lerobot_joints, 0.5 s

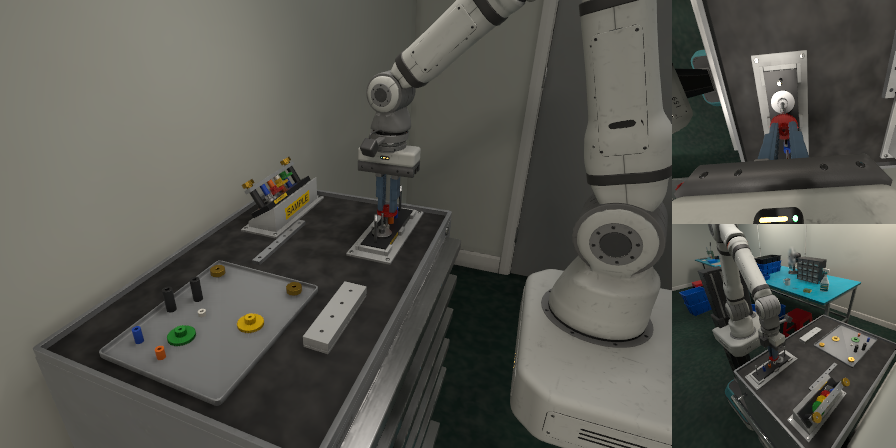R joints 11 9 124 0 47 -100, 449 -76 72, 0 0 -100, 100 -3 0, 13. Torso joints 517. Base. Camera 207 726 457, 36 -81 -46, -92 -40 -2
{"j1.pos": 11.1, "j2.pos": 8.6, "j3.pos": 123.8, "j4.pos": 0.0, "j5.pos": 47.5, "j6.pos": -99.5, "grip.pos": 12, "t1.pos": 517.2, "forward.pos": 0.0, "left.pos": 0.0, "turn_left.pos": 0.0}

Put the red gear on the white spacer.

{"j1.pos": 11.0, "j2.pos": 9.8, "j3.pos": 124.6, "j4.pos": 0.0, "j5.pos": 45.5, "j6.pos": -99.5, "grip.pos": 0, "t1.pos": 517.2, "forward.pos": 0.3, "left.pos": 0.0, "turn_left.pos": 0.0}
